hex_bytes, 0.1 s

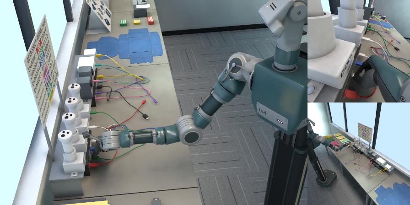R -323 1127 1234, -45 89 0, -1 0 100, 0, tips 18 39 123, 16 54 124, 7 45 62, -10 43 56, -22 42 51. Base. Camera 1168, -3 57 82, 100 5 0

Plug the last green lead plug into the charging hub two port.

800800800800800800FFF800800800800800800800800800800800800800800800800800800
